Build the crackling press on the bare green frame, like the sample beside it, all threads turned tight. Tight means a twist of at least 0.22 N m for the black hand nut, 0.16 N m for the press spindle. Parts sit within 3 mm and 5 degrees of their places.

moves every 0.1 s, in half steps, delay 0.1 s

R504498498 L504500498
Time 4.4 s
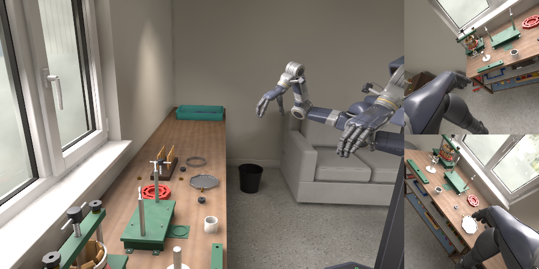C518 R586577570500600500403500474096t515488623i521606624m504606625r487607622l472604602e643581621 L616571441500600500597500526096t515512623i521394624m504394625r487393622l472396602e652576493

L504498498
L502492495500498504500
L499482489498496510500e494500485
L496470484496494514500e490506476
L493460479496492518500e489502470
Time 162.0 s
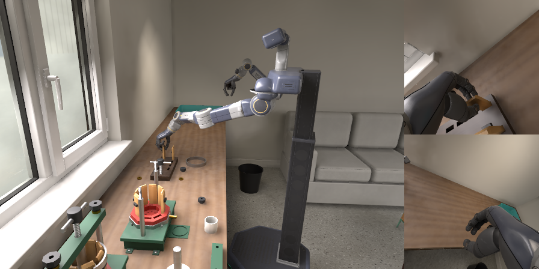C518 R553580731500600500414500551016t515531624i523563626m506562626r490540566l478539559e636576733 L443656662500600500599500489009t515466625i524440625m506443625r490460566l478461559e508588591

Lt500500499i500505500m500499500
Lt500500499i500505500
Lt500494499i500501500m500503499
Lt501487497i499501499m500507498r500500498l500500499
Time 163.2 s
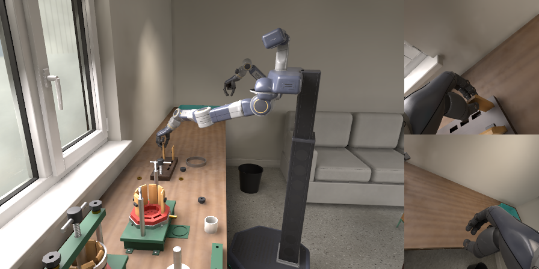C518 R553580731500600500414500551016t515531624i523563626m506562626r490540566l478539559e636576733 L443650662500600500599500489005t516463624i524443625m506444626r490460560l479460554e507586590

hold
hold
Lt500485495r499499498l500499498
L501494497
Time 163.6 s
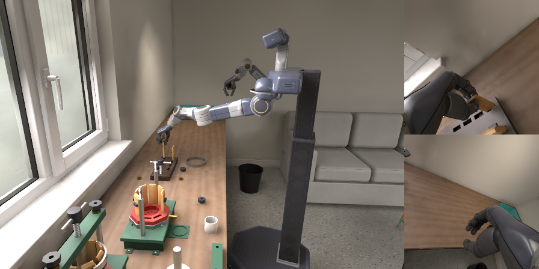C518 R553580731500600500414500551016t515531624i523563626m506562626r490540566l478539559e636576733 L443647662500600500599500489005t516463624i524443625m506444626r490459558l478459552e506584589

L502472495
L502448487r500498499
L504432464
L508426437e477470426
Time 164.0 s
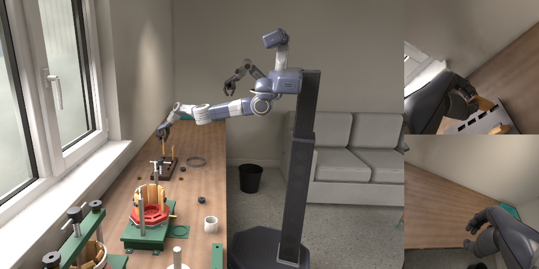C518 R553580731500600500414500551016t515531624i523563626m506562626r490540566l478539559e636576733 L443640660500600500599500489005t515463624i524443625m506444626r490458556l478458551e505582587

L509428418
L510438407
L510446402
L509448401e504484405
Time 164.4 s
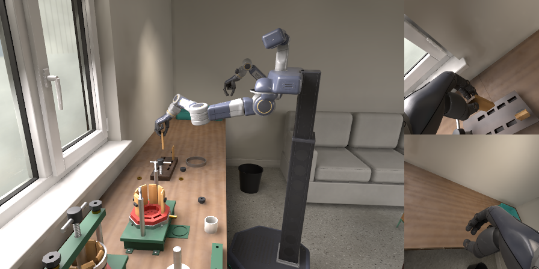C518 R553580731500600500414500551016t515531624i523563626m506562626r490540566l478539559e636576733 L445625642499600500599501489005t515463624i524443625m506444626r490457556l478458551e500576568

L509452398e510480407
L511456397500496500500e515482413
L509458398500486500500
L509458396499476498500
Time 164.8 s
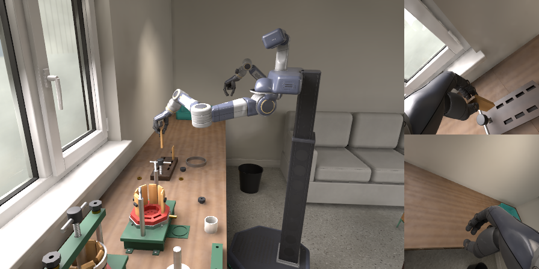C518 R553580731500600500414500551016t515531624i523563626m506562626r490540566l478539559e636576733 L446615620499600500600501492005t515463624i524443625m506444626r490457556l478458551e502573547

L509460396499470498500
L509462396499470498500e523478445
L509462396500470500500e525478448
L509464396500470500500e530484446
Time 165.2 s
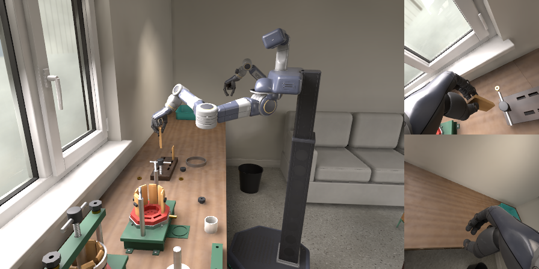C518 R553580731500600500414500551016t515531624i523563626m506562626r490540566l478539559e636576733 L447606597500600500599500514005t515463624i524443625m506444626r490457556l478458551e507570532

L508466394499470498500e529484453
L508466394497470499500t500486495m500509495e532484454
L509466396498470501500e532486458
L509470396500470500500e533486460
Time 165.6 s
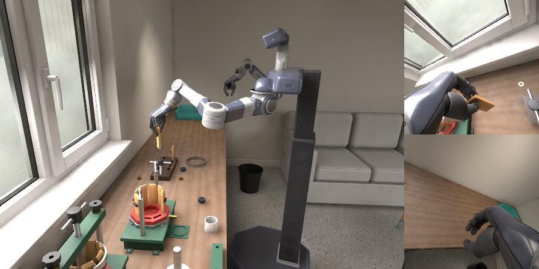C518 R553580731500600500414500551016t515531624i523563626m506562626r490540566l478539559e636576733 L449598571500600499592501539005t515464624i524443625m506444625r490457556l478458551e516565518

L506470395499472498500e536486461
L507470393499472498500e531488468
L507472393500470500500e535488468
L507476393498470501500e534488471
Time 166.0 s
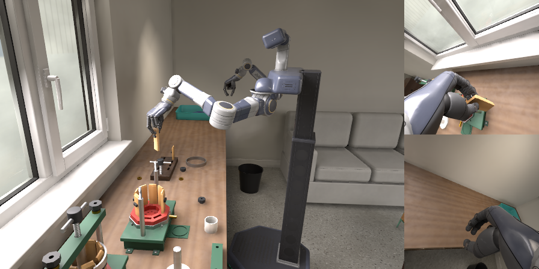C518 R553580731500600500414500551016t515531624i523563626m506562626r490540566l478539559e636576734 L449592550501600499582500557005t515464624i524443625m506444625r490457556l478458551e522563511

L508478394497470499500e527484479
L507480393499470498500e526488480
L505480393500470500500e526492482
L504486392498470501500e522488486
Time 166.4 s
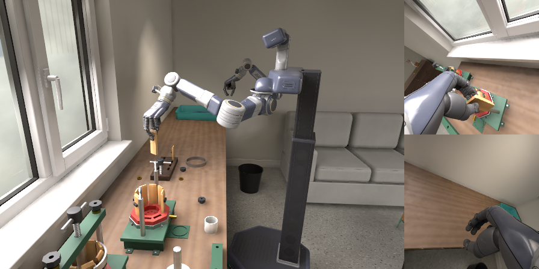C518 R553580731500600500414500551016t515531624i523563626m506562626r490540566l478539559e636576733 L450587526501600499567500574005t515464624i524443625m506444625r490457556l478458551e530561505

L506492391497470499500e521492489
L504492392498472501500e513492491
L504502392500472500500e506496495
L505516393500470500500e505504497
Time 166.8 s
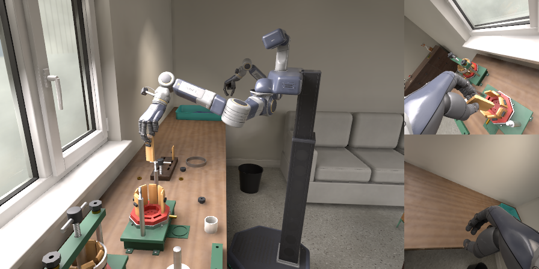C518 R553580731500600500414500551016t515531624i523563626m506562626r490540566l478539559e636576734 L450586502502600499549500587005t515464624i524443625m506444625r490457556l478458551e534559502

L504538401498470501500e500512500
L502554413498470501500
L500576436497470499500
L499594460497472499500
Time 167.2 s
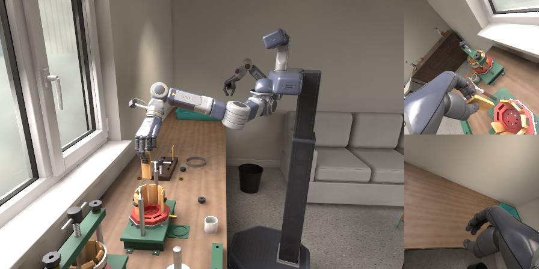C518 R553580731500600500414500551016t515531624i523563626m506562626r490540566l478539559e636576734 L450596481502600500527500596005t515464624i524443625m506444625r490457556l478458551e534561502

L500602479498482501500
L502604490e500550504
L503594496500498500500e501542506
L503580501e499534507
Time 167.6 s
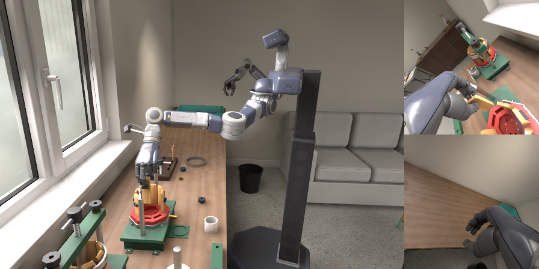C518 R553580731500600500414500551016t515531624i523563626m506562626r490540566l478539559e636576733 L450621476503600499516500599005t515464624i524443625m506444625r490457556l478458551e532574504

L501562502
L501542502
L503518501
L503504501
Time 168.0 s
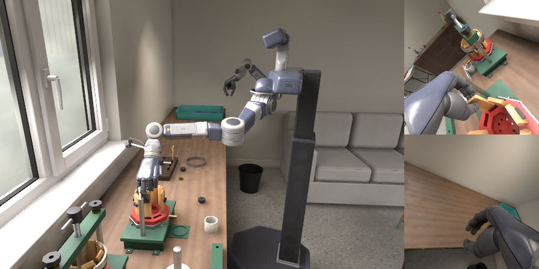C518 R553580731500600500414500551016t515531624i523563626m506562626r490540566l478539559e636576733 L450632476503600499516500599005t515464624i524443625m506444625r490457556l478458551e532579505

hold
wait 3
L503496501
L504496503
hold
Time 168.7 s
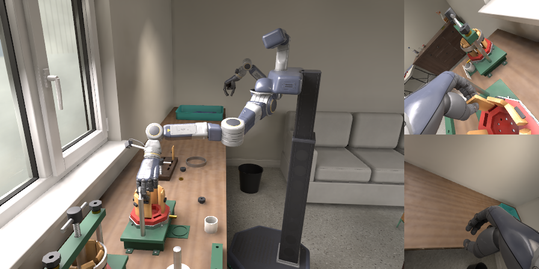C518 R553580731500600500414500551016t515531624i523563626m506562626r490540566l478539559e636576734 L450632476503600499516500599005t515464624i524443625m506444625r490457556l478458551e532579505

hold
hold
L499502503501498502500
L496504505502496504500
L497504504
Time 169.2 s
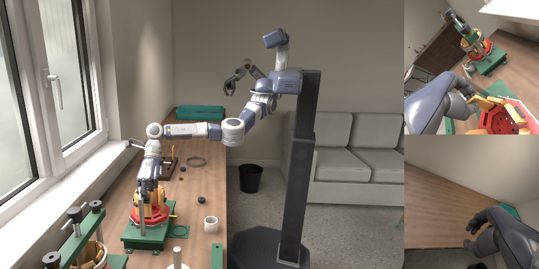C518 R553580731500600500414500551016t515531624i523563626m506562626r490540566l478539559e636576734 L449632477502600500515500599005t515464624i524443625m506444625r490457556l478458551e532579506

L501504502
L502508499
L502510499
L503508501
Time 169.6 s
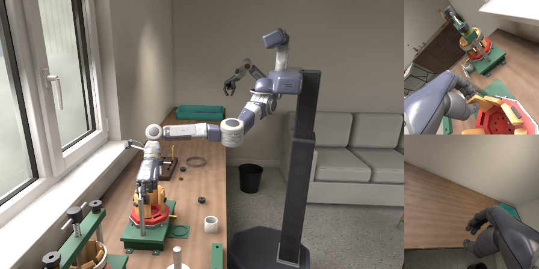C518 R553580731500600500414500551016t515531624i523563626m506562626r490540566l478539559e636576733 L449634477501600500514500599005t515464624i524443625m506444625r490457556l478458551e531580506

hold
L503498501
hold
L503498501
L503506501
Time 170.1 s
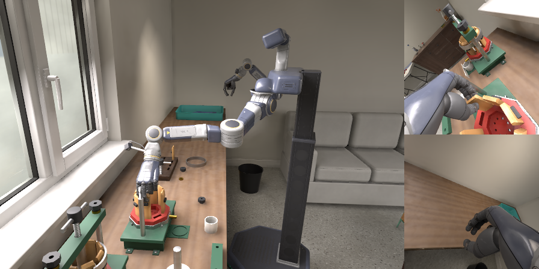C518 R553580731500600500414500551016t515531624i523563626m506562626r490540566l478539559e636576733 L449635477501600500514500599005t515464624i524443625m506444625r490457556l478458551e531580506

L502514499
L502516499
L503514501t501489497i499504499m499507497
Lt500496499i500501500m500503499
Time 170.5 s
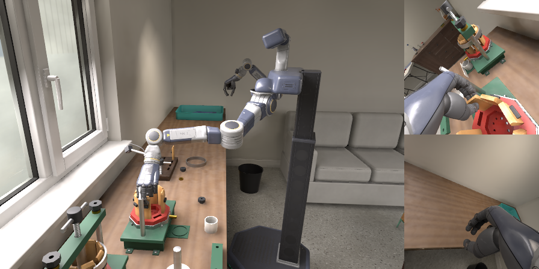C518 R553580731500600500414500551016t515531624i523563626m506562626r490540566l478539559e636576733 L449638477502600500514500599005t515464625i524443625m506444625r490457556l478458551e531582507

Lt500501500i500499500m500499500
Lt500502500i500498500m500498500
Lt500503500i500497500m500497500
Lt500503500i500496500m500496500
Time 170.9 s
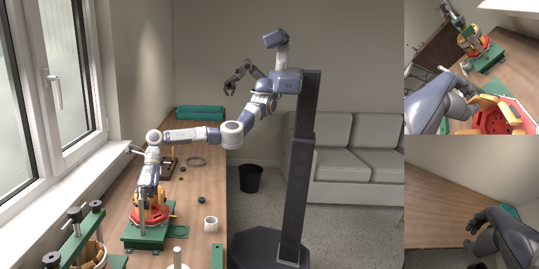C518 R553580731500600500414500551016t515531624i523563626m506562626r490540566l478539559e636576733 L449638477501600500514500599010t515467625i524441625m506442626r490457556l478458551e531582507

Li500498500m500496500r500501501l500500501
Li500499500r500502504l500502504
Lr500501503l500501503
Lm500498500
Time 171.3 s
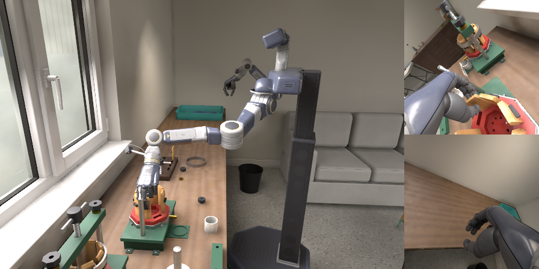C518 R553580731500600500414500551016t515531624i523563626m506562626r490540566l478539559e636576734 L449638477501600500514500599015t515469625i524438625m506439625r490459559l478460554e531582507

R501502497t500497500i500503499m500503499 L502494499r500500502l501500502
R486510487 L502474499m500498500
R468522474m500502500 L503450501500502500500m500497500r500500502
R450536461500498500500 L504434507500514500500r500501501l500501501e513466482
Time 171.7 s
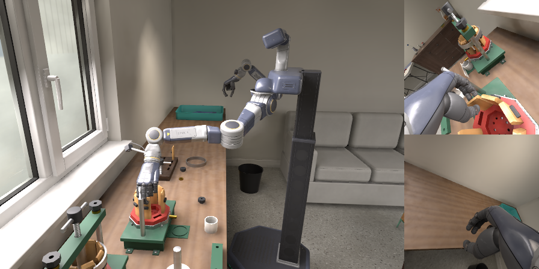C518 R550582729500600500414500551021t515529624i523565625m506565625r490540566l478539559e635576734 L449635477501600500514500599015t515469625i524438625m506439625r490459561l479460555e531581507

R438546451500496500500 L509428518500528500500m500499500r500501501
R433548445500492500500 L517432536500534500500m500501500r500500502l500500502
R432548443500490500500 L523442551500536500500r500500502
R431550446501490502500e434510503 L525450559502538499500i500499500r500500502
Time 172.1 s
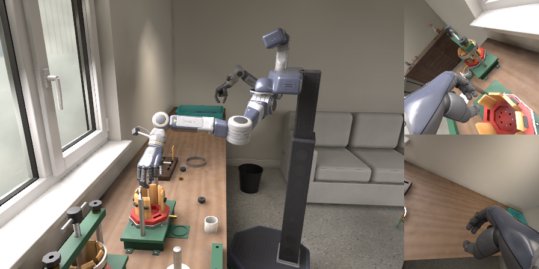C518 R534594716501600500411501546022t515529624i523566625m506565625r490540566l478539559e618579737 L452619485501600499538500593016t515469625i524438625m506437625r490459563l478460557e540575500

R431550446501490502500e435508500 L528454562502538499500r500500502l500500502
R430550444498490501500 L529456564501536502500r500500502l501501502
R430550444498488501500 L529458564501536502500r500500502e531486486
R431550446501488502500 L530460566502536499500
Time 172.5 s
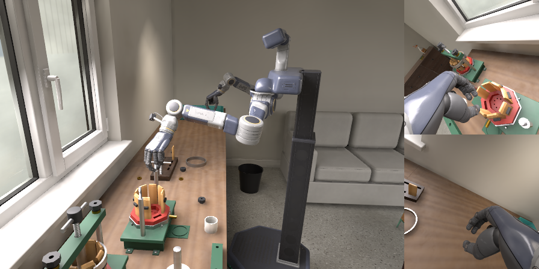C518 R519604706501600499408501540022t515528624i523566625m506565625r490540566l478539559e607581736 L457610497500600499560501580016t515469625i524438625m506437625r490459565l479461559e547574496

R431550446501490502500 L530462566502538499500
R430550444501490502500 L532462565500538500500
R432550443501490502500e430512471 L533462566500536500500e519490492
R433548445499490503500e438510472 L533462566502536499500e516486496
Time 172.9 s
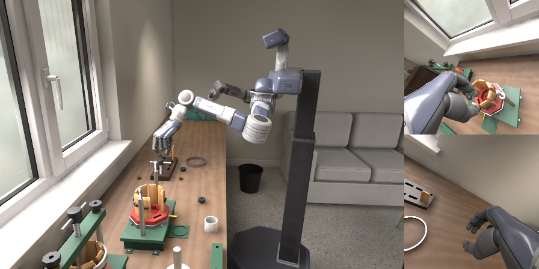C518 R503615693501600500405501532022t515528624i523566625m506565625r490540566l478539559e590585732 L464602511500600498580501560016t515469625i524437625m506437625r490459566l479461560e553572494

R432548448498490501500e437514466 L533464566502536499500e514490497
R429550447500490500500e436514459 L533464566502538499500e510492497
R429550447501488502500e438512456 L533464566502538499500e506492499
R431550446499488503500e442512454 L533464566503536501500e502494499
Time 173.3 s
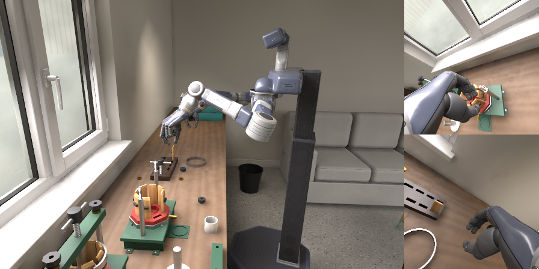C518 R487627681501600500403501524022t515528624i523566625m506565625r490540566l478539559e575587724 L471594526500600499594500534016t515469625i524437625m506437625r490459566l479461560e557569493

R431548446499490503500e443512448 L533466566501536502500e497494499
R431548446499490503500e442510442 L535466567500536500500e494492501
R432546448499490503500 L535466567502536499500e491492500
R440542455498492501500 L534468565502536499500e486492503
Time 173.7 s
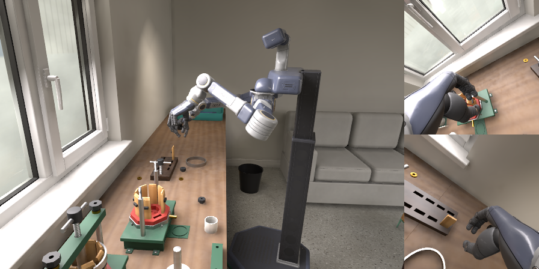C518 R470638669501600500401501516022t515528624i523566625m506565625r490540566l478539559e562589713 L478586541499600499600501507016t515469625i524437625m506437625r490459566l479461560e557567492

R448534462498494501500 L533470559500534500500e484494504
R461526473499494503500 L528476549500528500500e486494503
R475518482 L521484536502520499500e487492505
R487506493501498502500 L513490520502510499500e488498504
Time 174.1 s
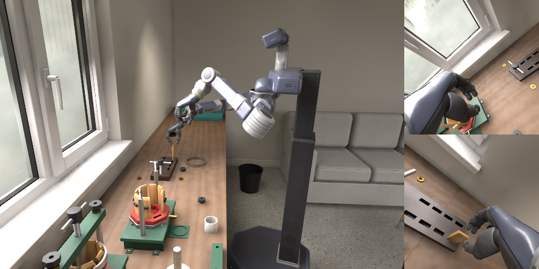C518 R460646661501600500401501511022t515528624i523566625m506565625r490540566l478539559e553590701 L484581552499600499599501483016t515469625i524437625m506437625r490459566l479461560e554566493

Le496502500
L503498501
hold
R503498501
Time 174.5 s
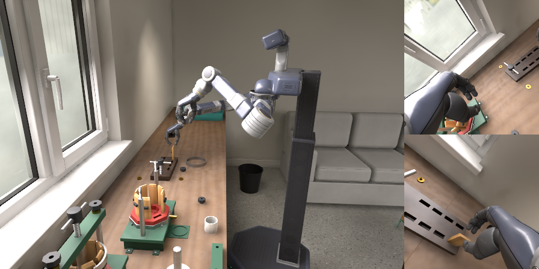C518 R458646660500600501400500510022t515528624i523566625m506565625r490540566l478539559e552591700 L485580554500600500598500481016t515469625i524437625m506437625r490459566l479461560e554565493

hold
R504500503
L504500503
hold
hold
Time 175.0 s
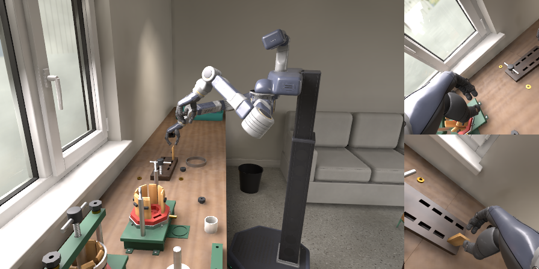C518 R458647660500600501400500510022t515528624i523566625m506565625r490540566l478539559e552591700 L485580554500600500598500481016t515469625i524437625m506437625r490459566l479461560e554565493

hold
R502520504
R502538504498500501500
R501542502
R503536501
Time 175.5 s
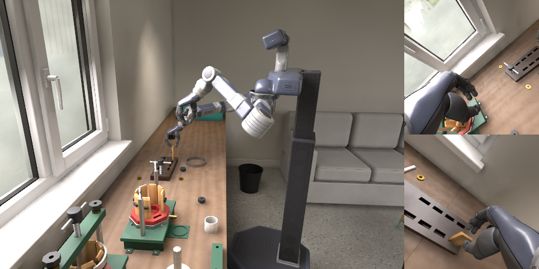C518 R458651661500600500400500510022t515528624i523566625m506565625r490540566l478539559e553593699 L485580554500600500598500481016t515469625i524437625m506437625r490459566l479461560e553565493

R503520501
L504498500
hold
Rt500504500i500498500m500496500
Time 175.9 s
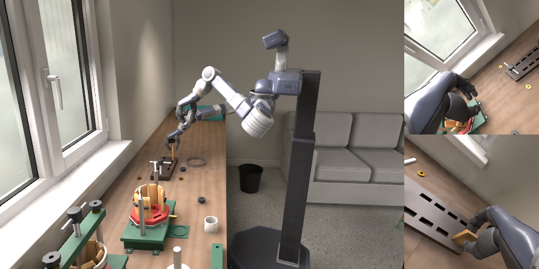C518 R458656661500600500400500510022t515528624i523566625m506565625r490540566l478539559e553595698 L485580554500600500598500481016t515469625i524437625m506437625r490459566l479461560e554565493

Rt500505500i500497500m500495500
Rm500495500
Rt500504500i500497501m500495500
Rt500504500i500497501m500495500
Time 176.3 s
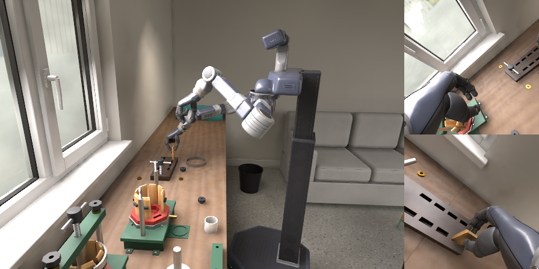C518 R458656661500600500400500510014t515533624i523563625m506560625r490540566l478539559e553595698 L485580554500600500598500481016t515469625i524437625m506437625r490459566l479461560e554565493

Ri500496500m500495500
Rt500499500i500494500m500499500
Ri500494500
Ri500494500m500500499
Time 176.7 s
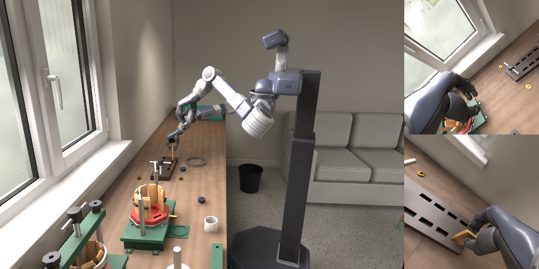C518 R458656661500600500400500510009t515534625i523559626m507557626r490540566l478539559e553595698 L485580554500600500598500481016t515469625i524437625m506437625r490459566l479461560e554565493

Rt500502499i500498499m500498499
Rt500509497i500497498m500496498r500500499
Rt501514496i499496498m499494498r500500497l501500497
R503496501t502516495i499494497m499493497
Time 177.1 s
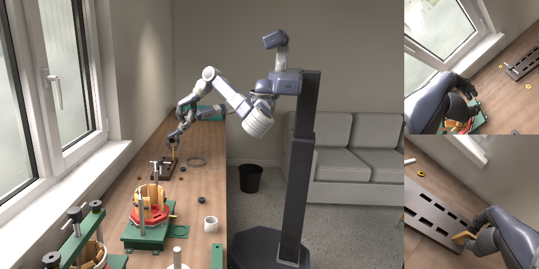C518 R458656661500600500400500510007t515534624i524556625m507556625r490540566l479539559e553595698 L485580554500600500598500481016t515469625i524437625m506437625r490459566l479461560e554565493

R503484501r500500497
R503468501t501514496i498493498r500500497l501500498
R503460501t501513496i498493498m500493497r500500497l500500498
R503460501r500500497l500500498e492478506
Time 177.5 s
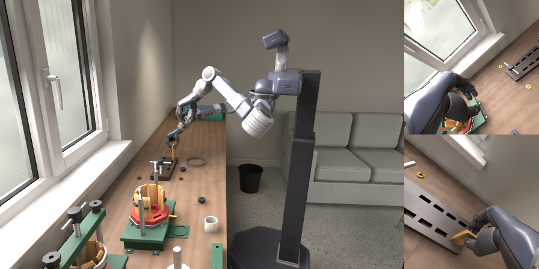C518 R458652661500600500400500510005t515536624i524556625m506556625r490540562l479539556e553594699 L485580554500600500598500481016t515469625i524437625m506437625r490459566l479461560e554565493

R503474501r500500497l500500498
hold
Rr500501498l500501498
hold
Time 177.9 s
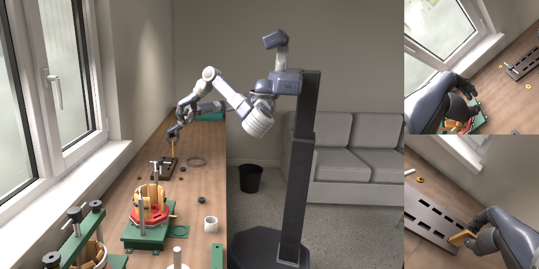C518 R458647661500600500400500510005t515535624i524556626m507556625r491540558l479540552e552591700 L485580554500600500598500481016t515469625i524437625m506437625r490459566l479461560e554565493

hold
Rm499492496r499501499l500501499
hold
R504498503
Rr500501499l500501499
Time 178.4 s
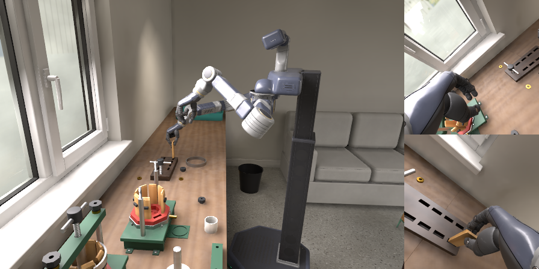C518 R458647661500600500400500510005t515535624i524556626m506555625r490541557l478541551e552591700 L485580554500600500598500481016t515469625i524437625m506437625r490459566l479461560e554565493

hold
R503498501
hold
R503484501
R503462501
R501436502
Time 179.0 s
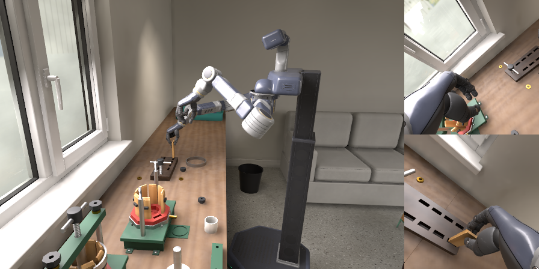C518 R458646661500600500400500510005t515535624i524556626m506555625r490542556l478542551e552591700 L485580554500600500598500481016t515469625i524437625m506437625r490459566l479461560e554565493

R503414501
R503400501e489452508
R503394501e484444504
R503392501e487448500
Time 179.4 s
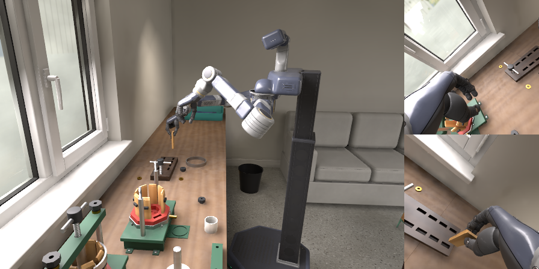C518 R458629661500600500401500510005t515535624i524556626m506555625r490542556l478542551e551583702 L485580554500600500598500481016t515469625i524437625m506437625r490459566l479461560e554565493

R504394500e487448498
R503396501e488444495
R503396501
R504402503
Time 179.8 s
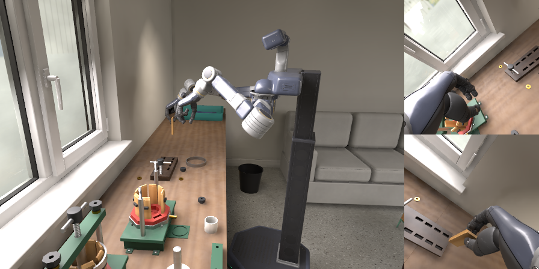C518 R458605661500600500400500510005t515535624i524556626m506555625r490542556l478542551e548571703 L485580554500600500598500481016t515469625i524437625m506437625r490459566l479461560e554566493

R504414503
R503430501
R503448501
R504468503
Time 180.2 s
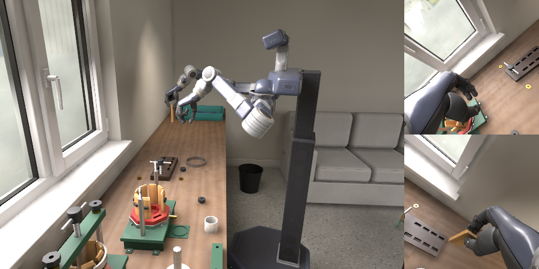C518 R458585661500600500400500510005t515535624i524556626m506555625r490542556l478542551e546561700 L485580554500600500598500481016t515469625i524437625m506437625r490459566l479461560e554565493

R504486503
R503496501e499490498
hold
hold
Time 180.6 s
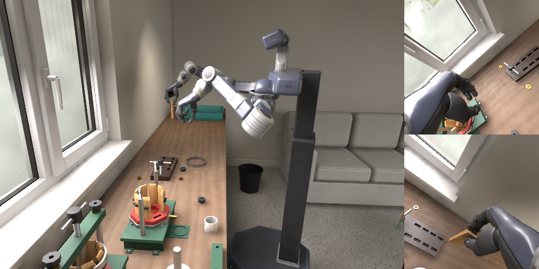C518 R458582661500600500400500510005t515535624i524556626m506555625r490542556l478542551e546559699 L485580554500600500598500481016t515469625i524437625m506437625r490459566l479461560e554565493

hold
B499503502
B497511507
B495522514
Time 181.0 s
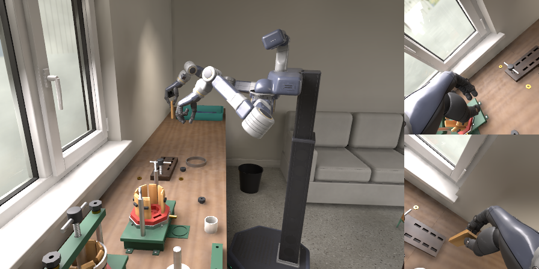C518 R458582661500600500400500510005t515535624i524556626m506555625r490542556l478542551e546559699 L485580554500600500598500481016t515469625i524437625m506437625r490459566l479461560e554565493

B492533522
B488542529
B486549533
B485553536
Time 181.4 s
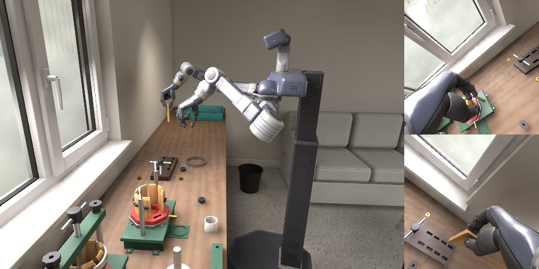C518 R453583637500600499400500503005t515535624i524556626m506555625r490542556l478542551e539559681 L488580532500600499599500487016t515469625i524437625m506437625r490459566l479461560e560566475

B485555538
B484554538
B485552536
B487547532
